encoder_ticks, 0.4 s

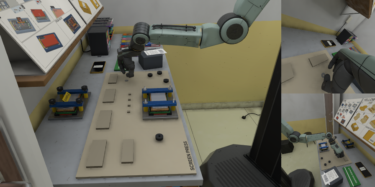R joints 27 22 71 -31 -71 57, 595 -357 36, 0 -1 -100, 19 -98 1, 11, tips 23 35 129, 23 78 131, 8 52 89, -14 48 79. Torso joints 731. Base. Camera 853 602 504, -28 -82 -50, -94 34 -3
2350,2297,2861,1694,1237,2697,11,23,35,129,23,78,131,8,52,89,-14,48,79,731,0,0,2048

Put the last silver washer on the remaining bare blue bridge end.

2349,2296,2852,1690,1248,2705,11,23,34,129,23,77,131,7,53,89,-14,48,79,731,0,0,2048
